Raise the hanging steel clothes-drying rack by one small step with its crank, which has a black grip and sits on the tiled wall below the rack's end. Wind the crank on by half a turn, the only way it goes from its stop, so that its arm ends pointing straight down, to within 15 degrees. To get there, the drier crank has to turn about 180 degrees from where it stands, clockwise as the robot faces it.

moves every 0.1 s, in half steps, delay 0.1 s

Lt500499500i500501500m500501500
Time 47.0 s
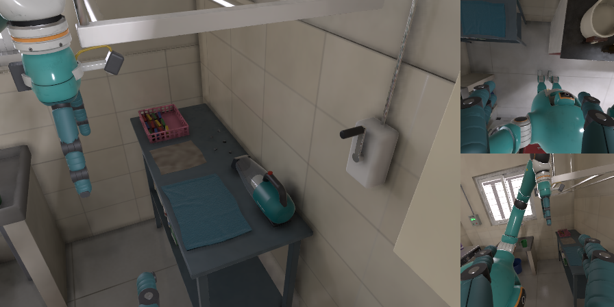C535 R465563286453507588588511546126t500425646i512574647m488574647e499631215 L445565350500600500540500408126t500575645i512426647m488426647e386544378

L507506495501496498500t500491500i500509500m500509500
L519514488502490492500t500488500i500512500m500512500e511506504
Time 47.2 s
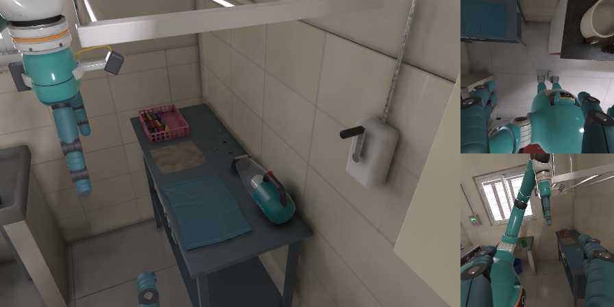C535 R465563286453507588588511546126t500425646i512574647m488574647e499631215 L445565350501600500541500409126t500574646i512427647m488427647e386544378

L539526476504480486500t500489500i500511500m500511500e524512510
L558538469507470481500t500492500i500511500m500511500e532512505
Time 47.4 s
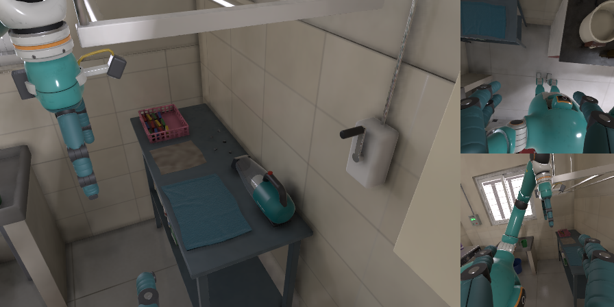C535 R465563286453507588588511546126t500425646i512574647m488574647e499631215 L448567348504600501545499411112t500565646i512436647m488436647e387544378

L570546467506462473500t500493500i500511500m500511500e532510500
L579552472504456470500t500494500i500511500m500511500e536514502
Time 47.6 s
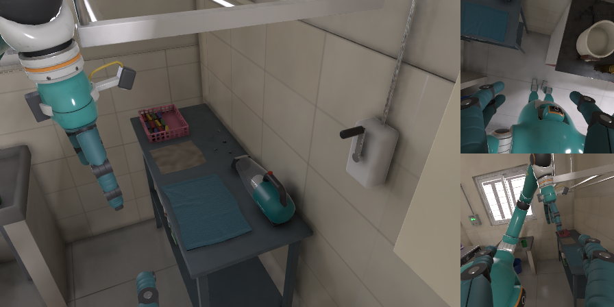C535 R465563286453507588588511546126t500425646i512574647m488574647e499630215 L455572345512599505556498417101t500560646i512442647m488442647e391545379

L583550481501454466500t500494500i500511500m500511500e536516505
L585550489498452464500t500494500i500511500m500511500e534520508
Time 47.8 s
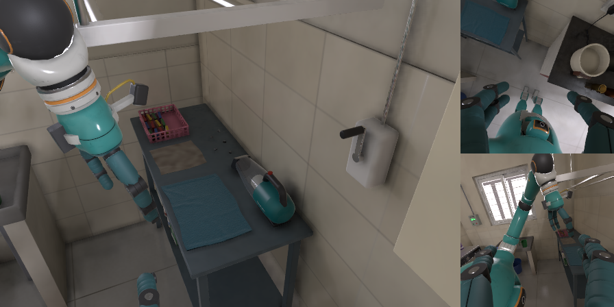C535 R465563286453507588588511546126t500425646i512574647m488574647e499631215 L464578342522597509569491428091t500556646i512449647m488449647e395547379

L585548501495452465500t500493500i500511500m500511500e533520507
L584544511493452464500t500492500i500511500m500511500e533524510
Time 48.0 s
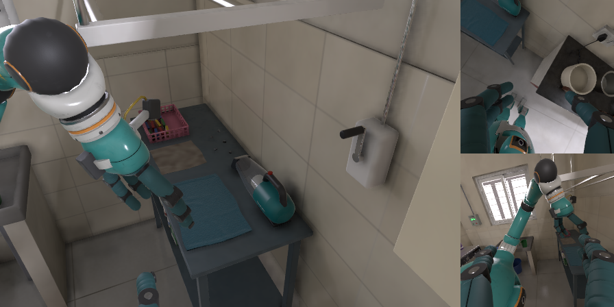C535 R465563286453507588588511546126t500425646i512574647m488574647e499631215 L474583341533593513579480442081t500553646i512456647m488456647e399549379

L582536522490454462500t500491500i500512500m500512500
L582534534486454460500t500491500i500505500m500505500
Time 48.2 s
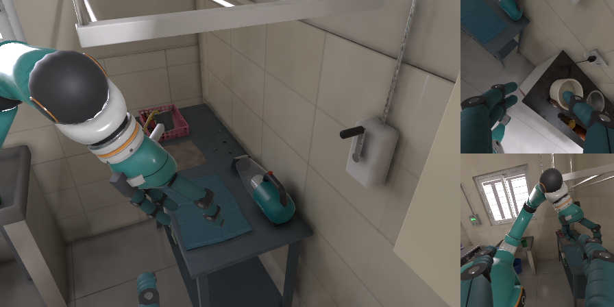C535 R465563286453507588588511546126t500425646i512574647m488574647e499631215 L483587343543589518585468457069t500548646i512462647m488462647e403551380

L581528544484454460500t500491500i500505500m500505500
L578522552481456461500t500490500i500503500m500503500
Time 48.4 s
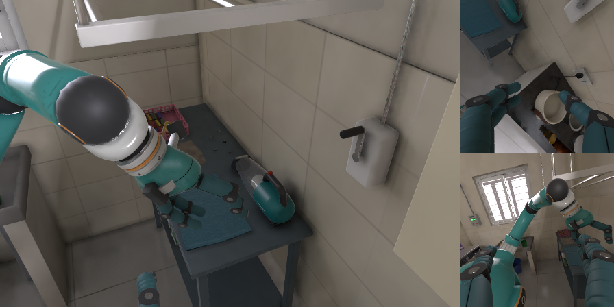C535 R465563286453507588588511546126t500425646i512574647m488574647e499631215 L492591347552583521585453474060t500543646i512466647m488466647e405553381

L576516560479458460500t500498499i500504499m500504499
L571508569476460461500t500489498i500511498m500511498
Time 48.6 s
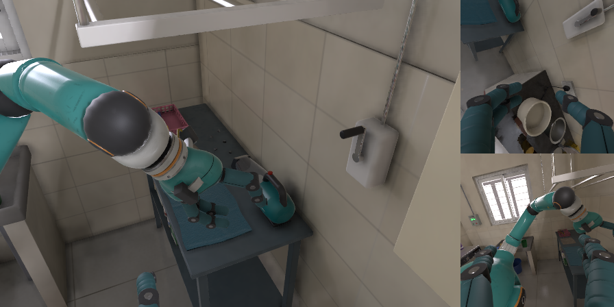C535 R465563286453507588588511546126t500425646i512574647m488574647e499631215 L501593353560576524580440492052t500537646i512468647m488468647e407556383

L568500574474462462500t500498500i500502500m500502500
L566494578472464461500t500489498i500506499m500506499e503520518
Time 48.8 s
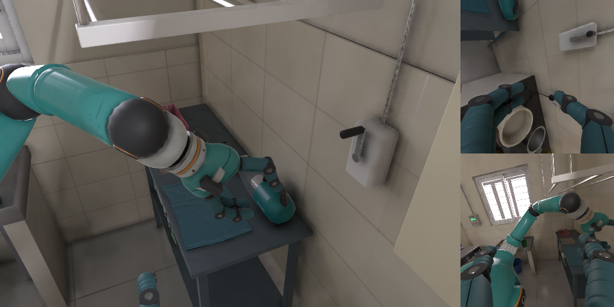C535 R465563286453507588588511546126t500425646i512574647m488574647e499631215 L509593361566570527570429509043t500533645i512473646m488473646e408558385

L563486578471466462500t500500501i500495501m500495501
L558478580470468464500
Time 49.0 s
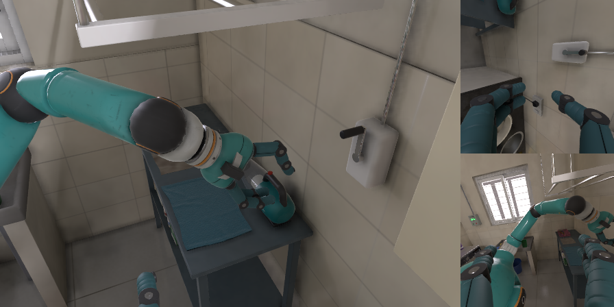C535 R465563286453507588588511546126t500425646i512574647m488574647e499631215 L517592369572563529557422526038t500529645i512474646m488474646e409561387

L556472583468470463500t500503501
L553466584468472463500i500498500m500498500
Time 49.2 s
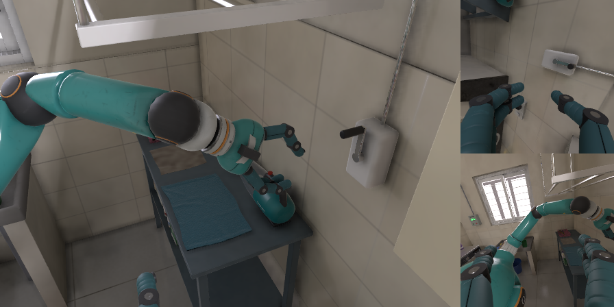C535 R465563286453507588588511546126t500425646i512574647m488574647e499631215 L523589378577556531542419541044t500531646i512471647m488471647e410563389

L544462576471476470500
L534464561476480474500
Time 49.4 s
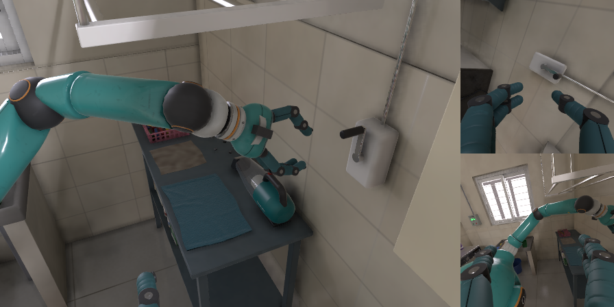C535 R465563286453507588588511546126t500425646i512574647m488574647e499631215 L529585387580550533527421555045t500532646i512470647m488470647e411566390

L526472543482486480500
L516480528488492489500
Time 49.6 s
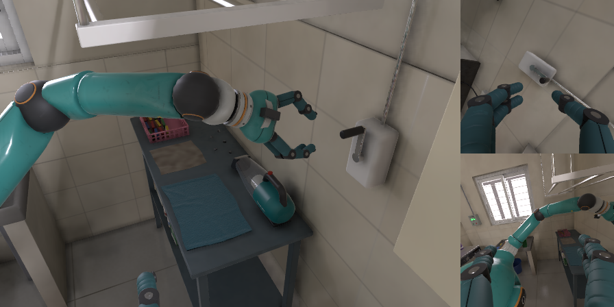C535 R465563286453507588588511546126t500425646i512574647m488574647e499631215 L532582393582546534516424563045t500532646i512470647m488470647e413568391

L507488516494496494500
hold
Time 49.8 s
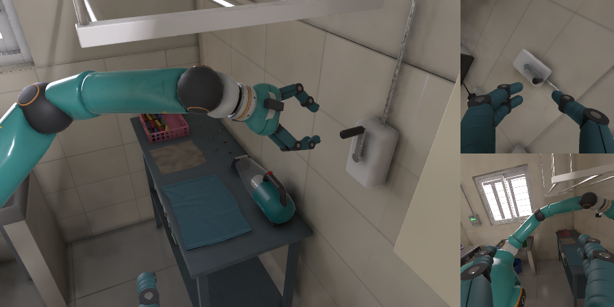C535 R465563286453507588588511546126t500425646i512574647m488574647e499631215 L533580396583544534512426566046t500532646i512470647m488470647e414569391

L500500500
hold
hold
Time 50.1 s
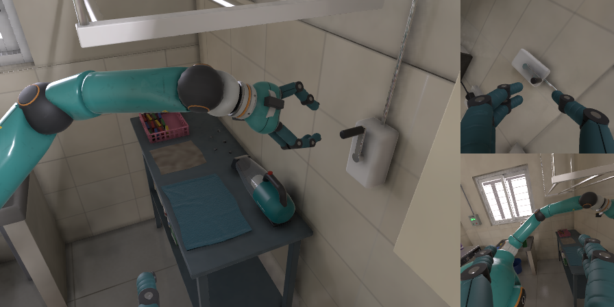C535 R465563286453507588588511546126t500425646i512574647m488574647e499631215 L534579396583544534511426567046t500532646i512470647m488470647e414569391

L504506500e499498497
L512514503e506500494
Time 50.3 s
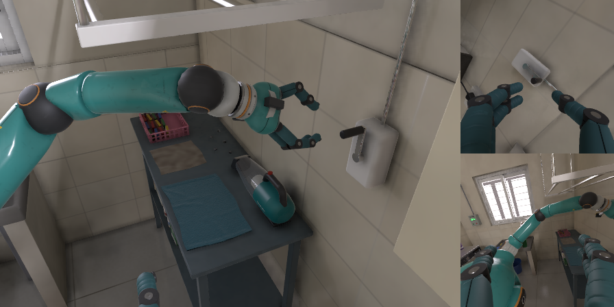C535 R465563286453507588588511546126t500425646i512574647m488574647e499631215 L534580396583544534511426567046t500532646i512470647m488470647e414569391

L522522506
L531532511t500499500i500501500m500501500
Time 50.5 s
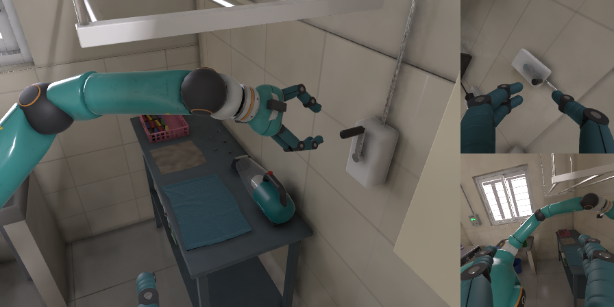C535 R465563286453507588588511546126t500425646i512574647m488574647e499631215 L535582397583544534512426567046t500532646i512469647m488470647e414569390

L539530513t500495500i500505500m500505500
L542530515
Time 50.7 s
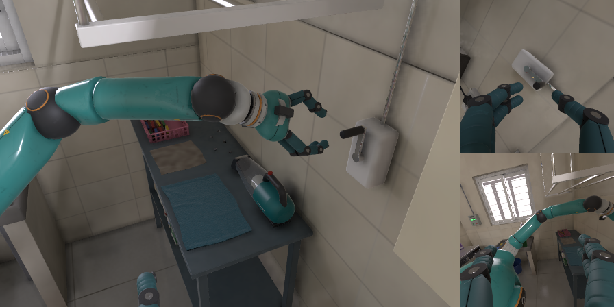C535 R465563286453507588588511546126t500425646i512574647m488574647e499631215 L539585398583544534512426566045t500531646i512470647m488470647e417571389

L544524516t500495500i500505500m500505500
L543516518t500495500i500505500m500505500
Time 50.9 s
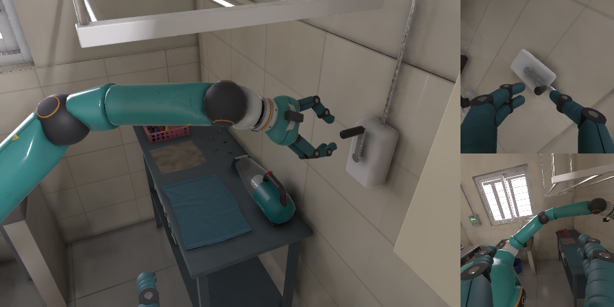C535 R465563286453507588588511546126t500425646i512574647m488574647e499631215 L544588400583544534512426567037t500528646i512474647m488474647e421573388

L538510515t500495500i500505500m500505500
L530506513t500495500i500505500m500505500
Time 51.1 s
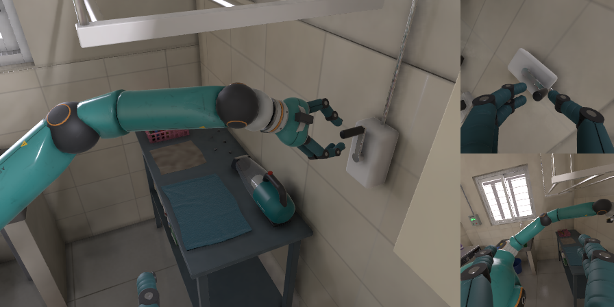C535 R465563286453507588588511546126t500425646i512574647m488574647e499631215 L549590402583544534512426567032t500525646i512476647m488476647e426576385

L523502509t500495500i500505500m500505500
L515500506t500495500i500505500m500505500
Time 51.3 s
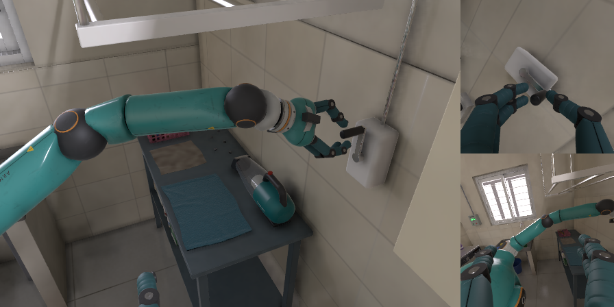C535 R465563286453507588588511546126t500425646i512574647m488574647e499631215 L552590403583544534512426566026t500522646i512479647m488479647e429578383

L508500502t500495500i500505500m500505500
Lt500495500i500505500m500505500
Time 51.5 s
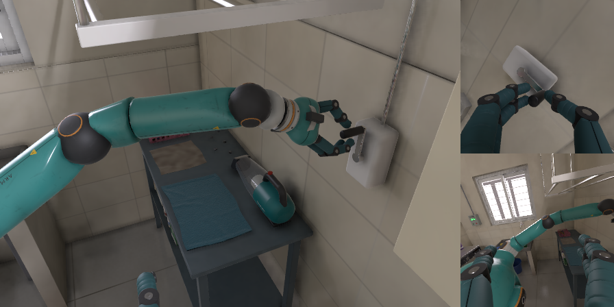C535 R465563286453507588588511546126t500425646i512574647m488574647e499631215 L553590403583544534512426566020t500519646i512482647m488482647e431579382

Lt500495500i500505500m500505500
Lt500499500i500505500m500505500
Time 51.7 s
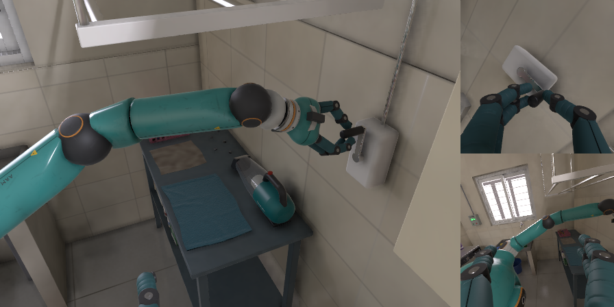C535 R465563286453507588588511546126t500425646i512574647m488574647e499631215 L553590403583544534512426566015t500516646i512485647m488484647e432579381

Li500505500m500500499
Li500505500m500500499
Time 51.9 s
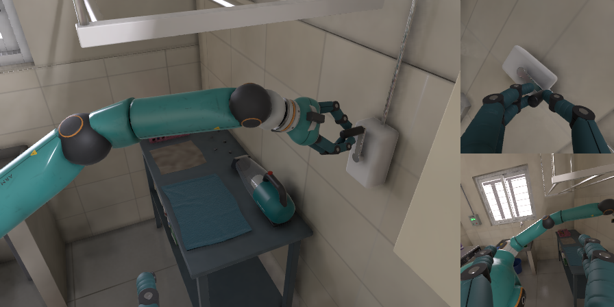C535 R465563286453507588588511546126t500425646i512574647m488574647e499631215 L553590403583544534512426566013t500516646i512488647m488485647e432579381

Li500505500
Li500505500
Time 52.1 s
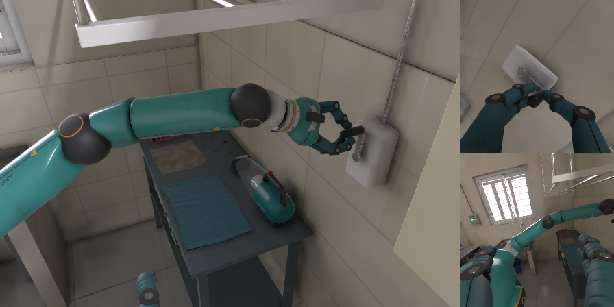C535 R465563286453507588588511546126t500425646i512574647m488574647e499631215 L553590403583544534512426566012t500517646i512490647m488484647e432579381

Lt500498499i500501500
Lt500488495i500507496m500509497
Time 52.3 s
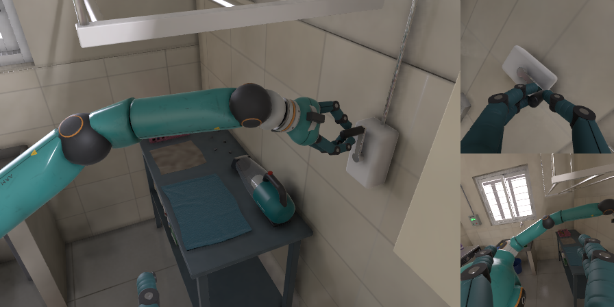C535 R465563286453507588588511546126t500425646i512574647m488574647e499631215 L553590403583544534511426566011t500516646i512493647m488484647e432579381

Lt500479490i500513493m500516494
Lt500478489i500514492m500518492
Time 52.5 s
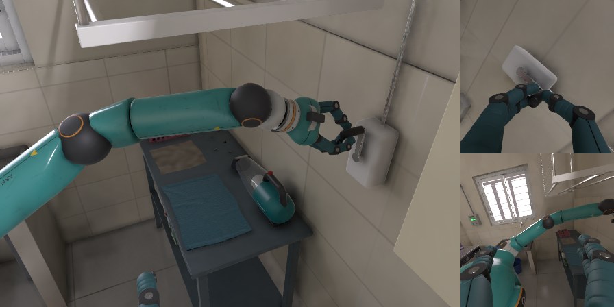C535 R465563286453507588588511546126t500425646i512574647m488574647e499631215 L553590404583544535511426566006t500514645i512496645m488485646e432579381

Lt500479489i500510494m500520491
Lt500479489i500508496m500522491
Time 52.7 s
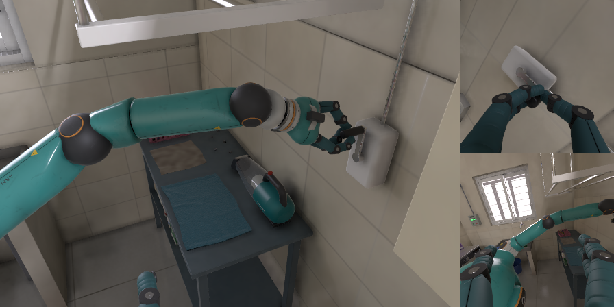C535 R465563286453507588588511546126t500425646i512574647m488574647e499631215 L553590404583544535511426566001t500512644i512503641m488485646e432579381

Lt500478489m500522490
L504500489503502502500
L509500477511506504500m500523490
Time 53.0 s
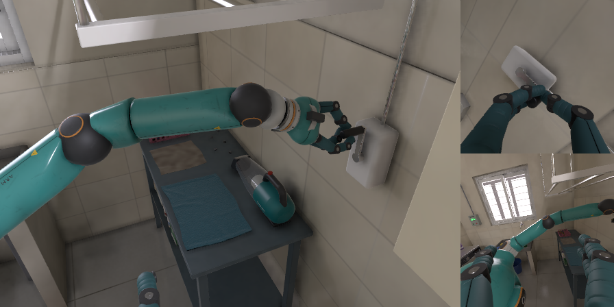C535 R465563286453507588588511546126t500425646i512574647m488574647e499631215 L553590404583544535511426566000t500511644i512504641m488485646e432580381

L519502460521514508500
L527506442531520514500
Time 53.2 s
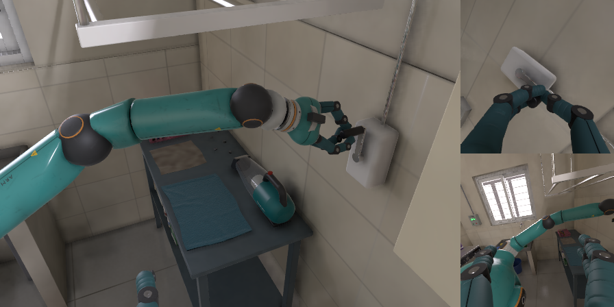C535 R465563287453507588588511546126t500425646i512574647m488574647e499631215 L553590404583543536514422562000t500512644i512504641m488485646e432579380

L536518422543528518500t500477487m500520491
L542532411551532523500
